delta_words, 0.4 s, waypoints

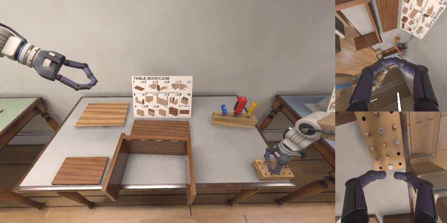R 484 634 277, 0 100 -1, -24 -1 -97, 15, tips 0 -18 129, 0 13 128. L -259 250 400, 71 67 21, 4 -34 94, 0, tips 0 10 140, 0 0 140. Base. Head 0 44. Camera 722, 0 70 72, 100 0 0

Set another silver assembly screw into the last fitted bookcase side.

R left 1 down 7 away 1 tipaway 0 open 5t500500501i500505502 L right 0 open 11t500510503i500489505 B500500500
